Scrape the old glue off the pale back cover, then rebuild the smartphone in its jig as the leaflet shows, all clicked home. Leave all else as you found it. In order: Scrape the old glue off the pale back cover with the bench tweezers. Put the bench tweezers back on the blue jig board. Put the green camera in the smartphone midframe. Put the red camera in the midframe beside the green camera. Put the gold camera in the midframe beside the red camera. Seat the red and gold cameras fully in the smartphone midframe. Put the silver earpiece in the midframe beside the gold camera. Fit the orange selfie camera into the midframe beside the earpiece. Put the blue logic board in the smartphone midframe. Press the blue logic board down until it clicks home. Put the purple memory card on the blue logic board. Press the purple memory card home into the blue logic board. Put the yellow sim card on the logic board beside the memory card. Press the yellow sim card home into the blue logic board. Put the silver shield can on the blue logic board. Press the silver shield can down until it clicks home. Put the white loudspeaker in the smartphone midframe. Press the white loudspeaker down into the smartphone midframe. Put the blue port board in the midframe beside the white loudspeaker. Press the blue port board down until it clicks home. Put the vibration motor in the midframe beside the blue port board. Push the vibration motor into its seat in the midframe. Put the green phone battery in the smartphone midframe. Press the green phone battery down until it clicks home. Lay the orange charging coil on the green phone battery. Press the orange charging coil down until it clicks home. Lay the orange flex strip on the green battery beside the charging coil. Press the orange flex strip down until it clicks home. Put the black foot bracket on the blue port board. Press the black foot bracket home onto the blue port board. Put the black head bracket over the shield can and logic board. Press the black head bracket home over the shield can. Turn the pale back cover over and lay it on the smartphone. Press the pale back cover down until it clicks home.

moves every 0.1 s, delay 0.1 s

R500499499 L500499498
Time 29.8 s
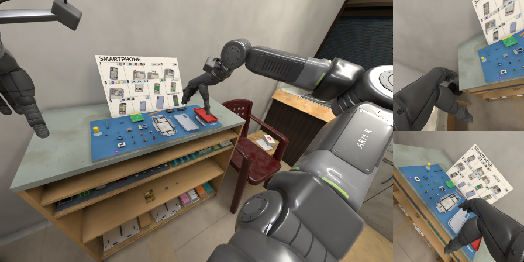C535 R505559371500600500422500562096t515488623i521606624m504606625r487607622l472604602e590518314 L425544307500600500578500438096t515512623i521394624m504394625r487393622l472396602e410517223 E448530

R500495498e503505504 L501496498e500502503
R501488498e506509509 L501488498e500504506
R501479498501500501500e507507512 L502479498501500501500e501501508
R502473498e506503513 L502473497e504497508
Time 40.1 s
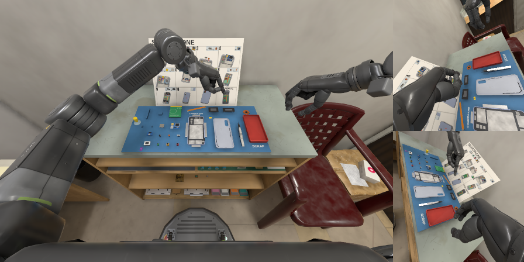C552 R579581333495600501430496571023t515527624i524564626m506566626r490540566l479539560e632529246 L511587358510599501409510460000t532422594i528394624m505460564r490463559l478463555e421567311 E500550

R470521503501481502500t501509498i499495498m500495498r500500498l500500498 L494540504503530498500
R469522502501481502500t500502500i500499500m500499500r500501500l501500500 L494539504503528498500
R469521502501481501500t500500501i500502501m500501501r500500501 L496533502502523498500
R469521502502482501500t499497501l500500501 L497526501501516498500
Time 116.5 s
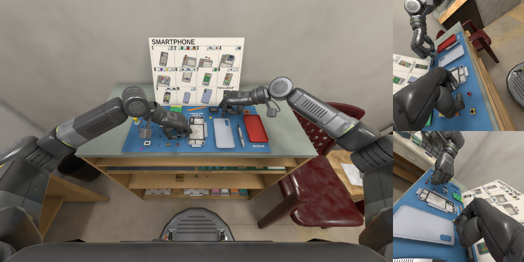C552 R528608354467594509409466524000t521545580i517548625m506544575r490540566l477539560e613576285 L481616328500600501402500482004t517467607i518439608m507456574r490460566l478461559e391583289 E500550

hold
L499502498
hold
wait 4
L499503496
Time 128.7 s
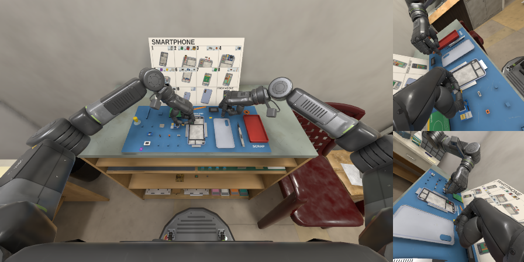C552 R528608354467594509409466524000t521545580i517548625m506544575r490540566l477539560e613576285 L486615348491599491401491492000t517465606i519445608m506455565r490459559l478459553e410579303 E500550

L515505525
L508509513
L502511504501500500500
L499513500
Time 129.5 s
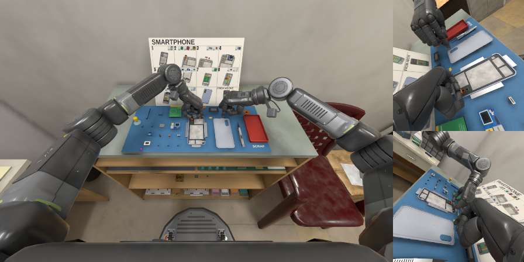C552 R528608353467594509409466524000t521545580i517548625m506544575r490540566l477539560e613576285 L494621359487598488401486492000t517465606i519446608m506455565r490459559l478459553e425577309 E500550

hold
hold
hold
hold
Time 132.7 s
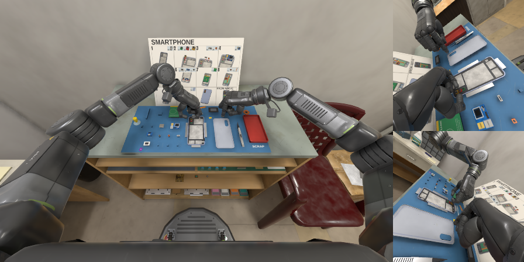C552 R528608353467594509409466524000t521545580i517548625m506544575r490540566l477539560e612576284 L489616353491599493401490492008t517470607i518437608m506456569r490459563l478460556e413578305 E500550

L477504461505500493500m500500502r500500502l501500502
L486509476502500495500m500500502
L494507490m500500502l501500502
L498503497m500500502
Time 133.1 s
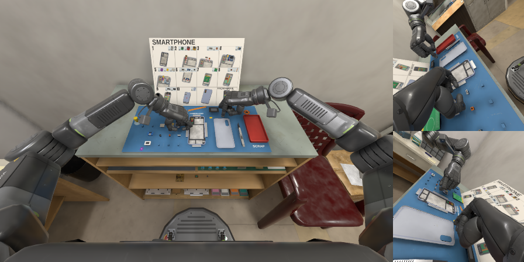C552 R528608354467594509409466524000t521545580i517548625m506544575r490540566l477539560e613577285 L481618338501600500400501492007t517469607i518437608m506457571r490459566l479460558e396583293 E500550

Lm500500502
Lm500500502
L500499498
hold
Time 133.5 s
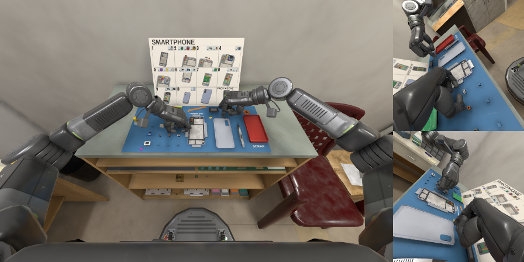C552 R528608354467594509409466524000t521545580i517548625m506544575r490540566l477539560e613577285 L480619338502600500400502492007t517469607i518437608m506457574r490459566l479460559e395584292 E500550

hold
hold
L505493507505501501500t500498500
L511488516511503502500t501497499i501503499m500500499r500500499l500500499
L521490529520504504500t500498500i500502500m500499500r500501500l500501500
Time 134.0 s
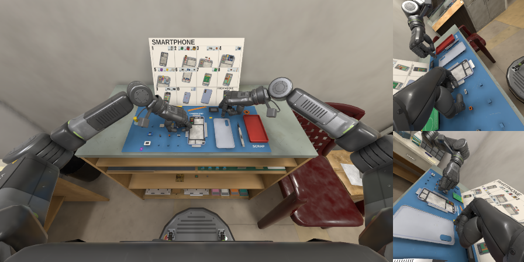C552 R528608354467594509409466524000t521545580i517548625m506544575r490540566l477539560e613577285 L481617339501600504400501493007t517469607i518437608m506457574r490459566l479460559e396584292 E500550

L528496538526505505500t500499499i500501499
L529500539526505505500t500497499i500503499m500500498r500500498l500500499
L523502532522505504500t500499500i500500501m500500501r500499500l500500501e519499512
L513506519514503502500t500500499i500502500m500501500r500499499l501500500
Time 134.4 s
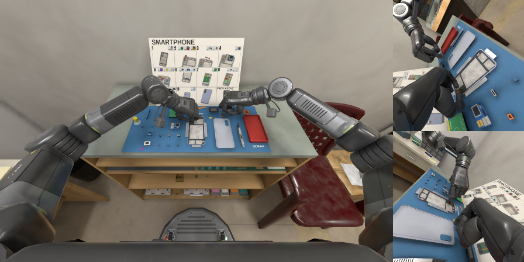C552 R528608354467594509409466524000t521545580i517548625m506544575r490540566l477539560e613577285 L491616355496594534400496499003t518466606i518440607m506456573r490460565l478461558e404583299 E500550

L504510508507501501500t500500501i500501501m500500502r500500501l501500501
L500508500t500499500i500502499m500499500
L499503499t501497499i501503498m500500498r500500498l500499498
Lt500501500i500501500m500500501r500500501l500500501
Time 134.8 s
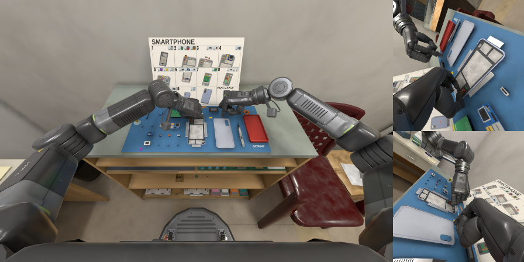C552 R528608353467594509409466524000t521545580i517548625m506544575r490540566l477539560e613576285 L494619358495590542400494500002t517465606i518441608m506456574r490460566l479461559e407583300 E500550

Lt500500501i500500501m500500501r500500501l500500501
hold
Li500499500
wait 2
L500503499
L500507499500499499500t500498499i500503500
L500507498t500496499i500505500
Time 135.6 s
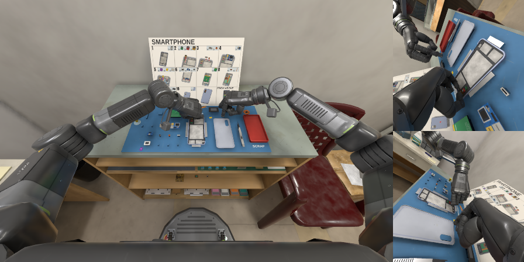C552 R528608354467594509409466524000t521545580i517548625m506544575r490540566l477539560e613576285 L494619358495590543400494500001t518465607i518441608m506456574r490460566l479461560e407584300 E500550

Lt500496500
Li501505500
Lt500503500i500503500
Lt501501499i501502499m500500499r500500499l500500499
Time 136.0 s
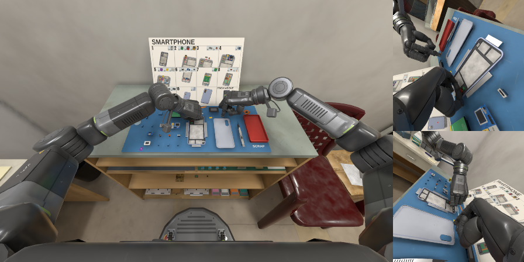C552 R528608354467594509409466524000t521545580i517548625m506544575r490540566l477539560e613576285 L494621358495590542400495499000t517462606i519445608m506456574r490460566l479461560e407585299 E500550

Li500501498m500500497r500500497l500500497
Lt501498499i500502498
L500499499i500502499m500500497r500500497
Lm500500497r500500497l501499498
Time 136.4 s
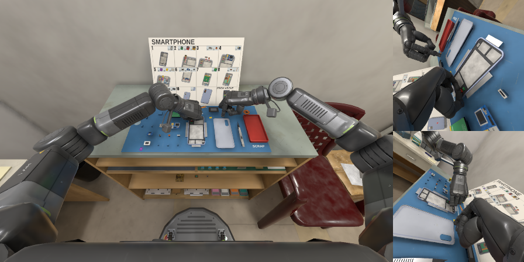C552 R528608354467594509409466524000t521545580i517548625m506544575r490540566l477539560e613577285 L494621358495590542400495500000t517464605i519446607m506456572r490460564l478461558e407585299 E500550

L501499499m500500497r500499498
L501499499r500499498l500499498
hold
hold
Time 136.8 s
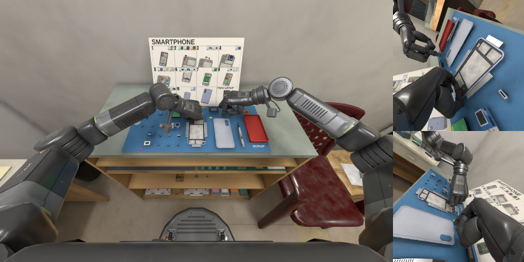C552 R528608354467594509409466524000t521545580i517548625m506544575r490540566l477539560e613576285 L494621358495590542400495500000t517464606i519447607m507456569r490459561l479460555e408585299 E500550

hold
hold
Li500501500
Lt500499500i500501500
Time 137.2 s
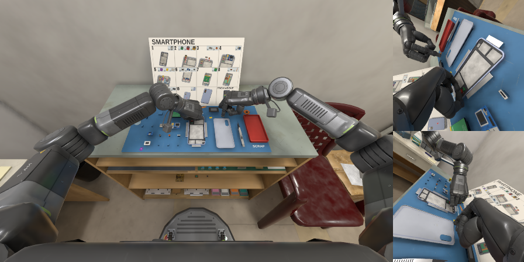C552 R528608354467594509409466524000t521545580i517548625m506544575r490540566l477539560e613576285 L494621358495590542400495500000t517464606i519447607m507456568r490459561l478460555e408585300 E500550

Lt500501500i500499500
Lt500502500i500498500
Lt500502500i500497500
Lt500502500
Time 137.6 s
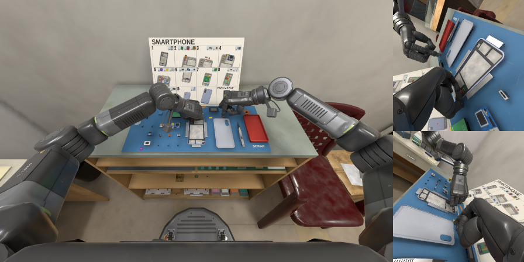C552 R528608354467594509409466524000t521545580i517548625m506544575r490540566l477539560e613576285 L494621358495591542400495500000t517465606i519446607m507456568r490459561l478460555e408585300 E500550

hold
hold
L499498499
L498494499
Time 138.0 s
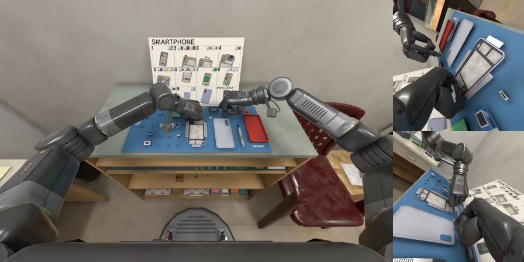C552 R528608354467594509409466524000t521545580i517548625m506544575r490540566l477539560e613576285 L494621358495590542400495500002t517467606i519444608m507456568r490459561l478460555e408585300 E500550

L498491499i499499500
L499489499t500499500i499497500m500500503r500500502l500500502
L500490499t501498500m500501503l501501503
L500493500m500501504l501502503
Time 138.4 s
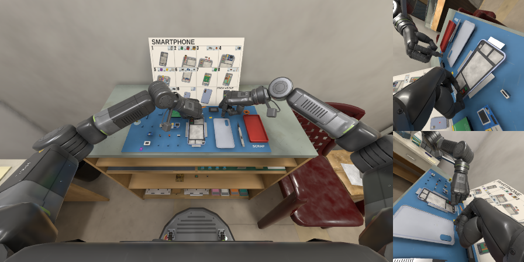C552 R528608354467594509409466524000t521545580i517548625m506544575r490540566l477539560e613576285 L494619358495590542400495499002t517467606i519443608m507456569r490459561l478460555e407584300 E500550

Lm500500502r500500502l501501503
L499499499m500500502r500500502l500500502
Lm500499502
Lr500500502
L499499499
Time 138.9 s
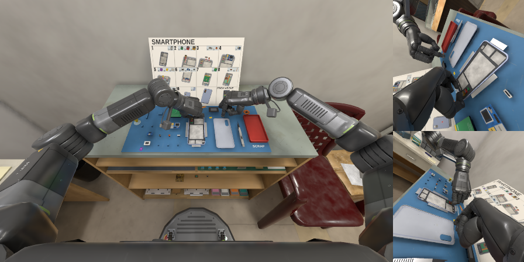C552 R528608354467594509409466524000t521545580i517548625m506544575r490540566l477539560e613576285 L494617358495590542400495500002t518466606i518441608m507457574r490459565l479461559e407583300 E500550

Lr500501501
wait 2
L499493503
L498489507
L498493508
L498503506
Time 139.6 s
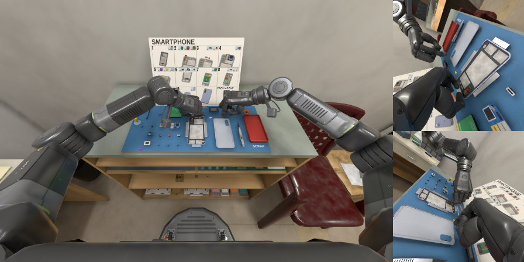C552 R528608354467594509409466524000t521545580i517548625m506544575r490540566l477539560e613576285 L494615360495590542400495500002t518466606i518441608m507456574r490460566l479461559e408582301 E500550

L499509503
L499510500
hold
L499502499
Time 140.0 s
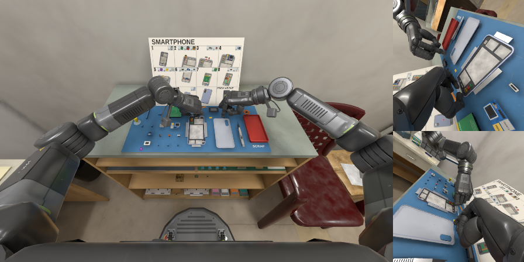C552 R528608354467594509409466524000t521545580i517548625m506544575r490540566l477539560e613576285 L494618361495591542400495500002t518466606i518441608m507456574r490460566l479461559e409583301 E500550

hold
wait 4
L500501499
L500504499499501500500
L500506498
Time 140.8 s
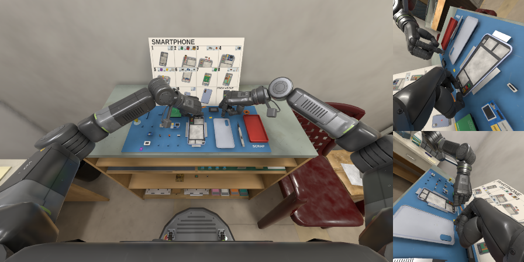C552 R528608354467594509409466524000t521545580i517548625m506544575r490540566l477539560e613576285 L494619361495590542400495500002t518466606i518441608m507456574r490460566l479461559e409583301 E500550

L500505498500500500500
L500503498
hold
hold
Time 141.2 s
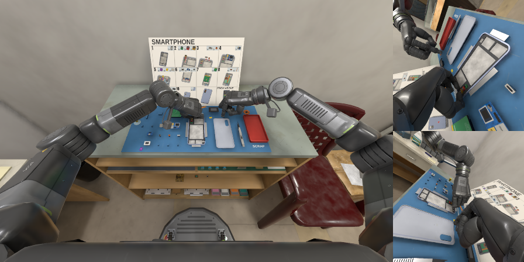C552 R528608354467594509409466524000t521545580i517548625m506544575r490540566l477539560e613576285 L494621361495591542400495500002t518466606i518441608m507456574r490460566l479461559e409584300 E500550

Lt500498500i500503500
Lt500496500i501505500
hold
Lt500501500i501505500
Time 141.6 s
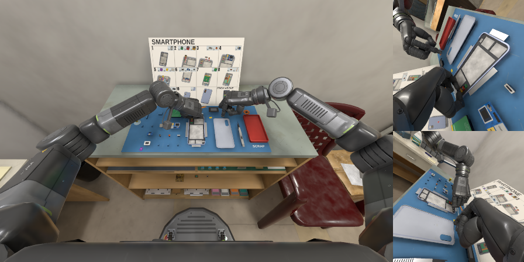C552 R528608354467594509409466524000t521545580i517548625m506544575r490540566l477539560e613576285 L494621361495591542400495500000t518464606i519444608m507456574r490460566l479461559e409584300 E500550

Lt500500499i500501499
Lt500499498i500502498m500500498r500500498l500500498
Lt500496498i500502498m500500497r500500497
L499499500l500500497
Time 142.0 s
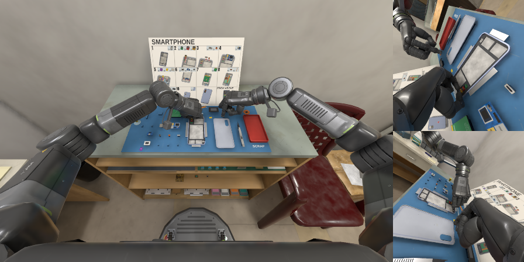C552 R528608354467594509409466524000t521545580i517548625m506544575r490540566l477539560e613576285 L494621361495591542400495500000t517465606i519445608m507456573r490460565l479461558e409584300 E500550

L499499500500501500500m500500497r500500497
Lt501497499m500500497r500499498l500499498
L499499501
hold
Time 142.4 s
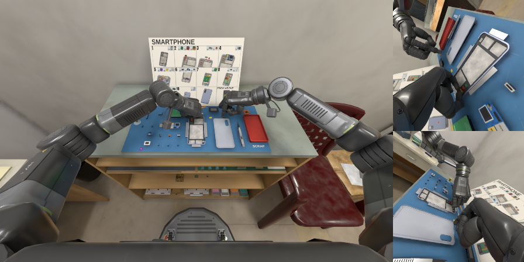C552 R528608354467594509409466524000t521545580i517548625m506544575r490540566l477539560e613576285 L494621361496591542400495501000t517465606i519445608m507456569r490459561l478460556e409584300 E500550

hold
L500499500
hold
L499499499
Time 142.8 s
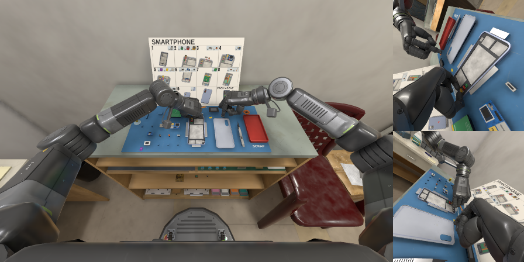C552 R528608354467594509409466524000t521545580i517548625m506544575r490540566l477539560e613576285 L494621362496591542400495501000t518465606i519445608m507456569r490459561l478460555e409584301 E500550

Lt500498499i500502499
Lt500499500i500501500
Lt500501500i500499500
Lt500502500i500498500
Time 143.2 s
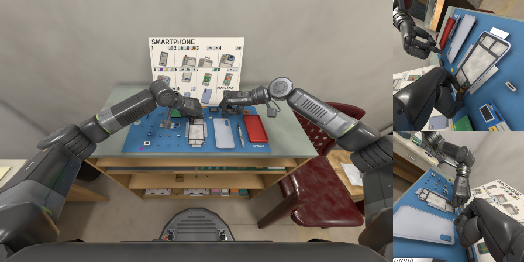C552 R528608354467594509409466524000t521545580i517548625m506544575r490540566l477539560e613576285 L494621362496591542400495501000t518465606i519445608m507456569r490459561l478460555e409584300 E500550

hold
Lt500501500i500496500m500500502r500500502l500500501
Lt500499500m500501503l500500502
L500498499m500500504
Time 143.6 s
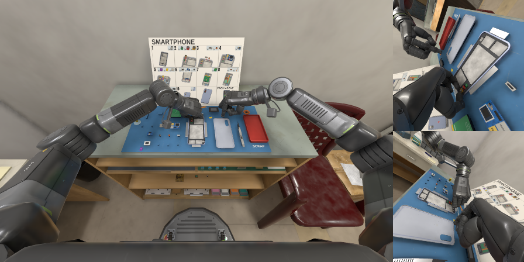C552 R528608354467594509409466524000t521545580i517548625m506544575r490540566l477539560e613576285 L494621362496591542400495501002t518466606i519442608m507456570r490459562l478460556e409584300 E500550

L500497499m499500503r500500502l500500502
L500494499m499500502
L499491498r499500502
L499489498m500500501r500501502l501501502
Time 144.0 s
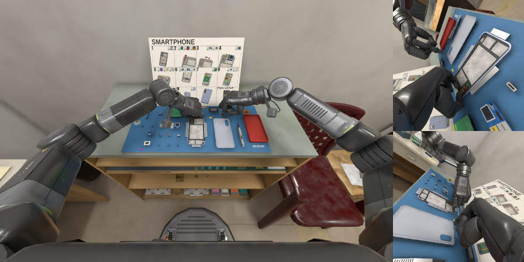C552 R528608354467594509409466524000t521545580i517548625m506544575r490540566l477539560e613576285 L494620362496591542400495501002t518465606i519440608m506457573r490459564l478460558e409584301 E500550

L499490499
L500493499l501501501
hold
hold
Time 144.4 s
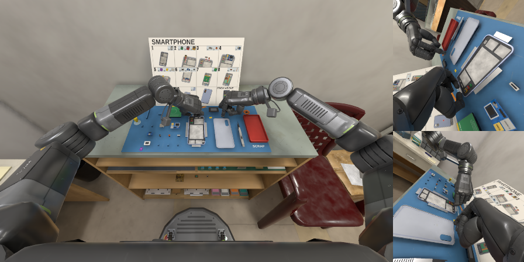C552 R528608354467594509409466524000t521545580i517548625m506544575r490540566l477539560e613576285 L494617362496591542400495501002t518465606i519440608m506457574r490460566l479461560e409583301 E500550

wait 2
L499493495
L499489491
L499493491
L499503492
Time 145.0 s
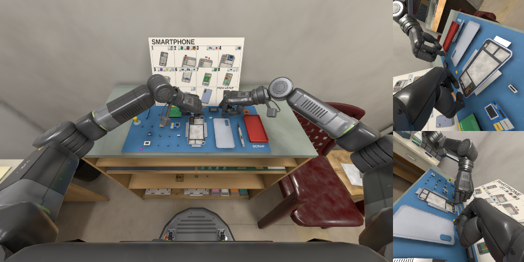C552 R528608354467594509409466524000t521545580i517548625m506544575r490540566l477539560e613576285 L494615360496591542400495501002t518465606i519440608m506457574r491460566l479461560e408582301 E500550

L498509495
L499510498
L499506499
L500502499
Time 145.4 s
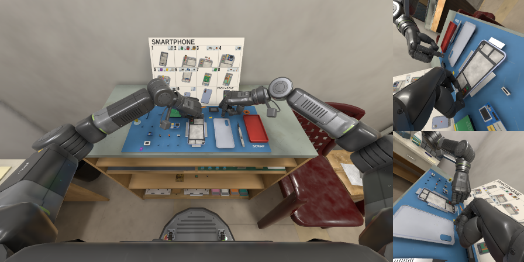C552 R528608354467594509409466524000t521545580i517548625m506544575r490540566l477539560e613576285 L494618358496591542400495501002t518465606i519440608m506457574r491460566l479461560e407583300 E500550

hold
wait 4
L499502499
L500504499501499500500
L500506499
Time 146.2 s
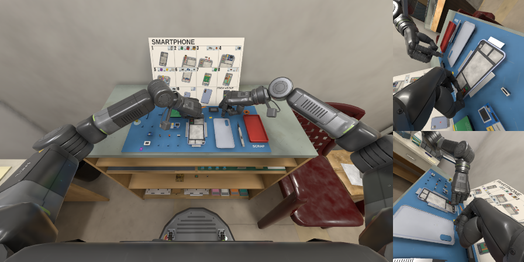C552 R528608354467594509409466524000t521545580i517548625m506544575r490540566l477539560e613576285 L494619358496591542400495501002t518465606i519440608m506457574r491460566l479461560e407584300 E500550

L500505499
L499503499
hold
hold
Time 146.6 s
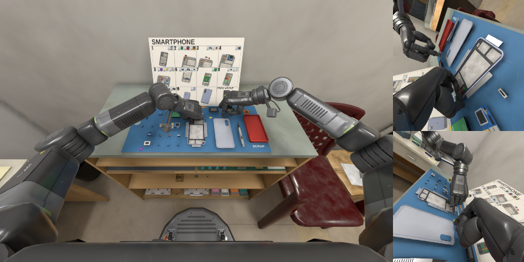C552 R528608354467594509409466524000t521545580i517548625m506544575r490540566l477539560e613576285 L494621358495590542400495500002t518465606i519440608m506457574r491460566l479461560e408585299 E500550

Lt500496500i500505500
hold
Li500505500
Lt500503500i501505500
